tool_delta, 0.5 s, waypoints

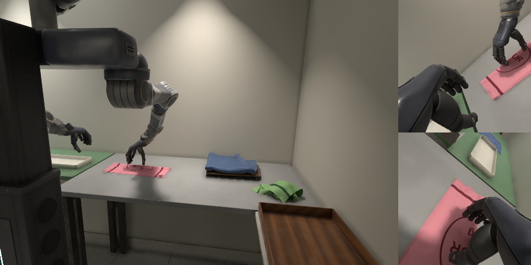R -348 430 1194, 0 100 0, -98 0 19, 71, tips 15 4 125, 21 90 126, 4 90 126, -13 90 122, -28 91 109. L -570 307 1071, 12 94 32, -32 35 -88, 49, tips 15 -15 124, 21 -79 125, 4 -79 125, -12 -79 122, -28 -81 110. Base. Camera 1259, 0 21 98, 100 -2 0

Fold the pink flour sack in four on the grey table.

R498499533500500500501t500500500i500500500m500500500r500501500l500501500 L500500500500500500499t500501500i500500500m500501500r500500500l500500500 B500500500
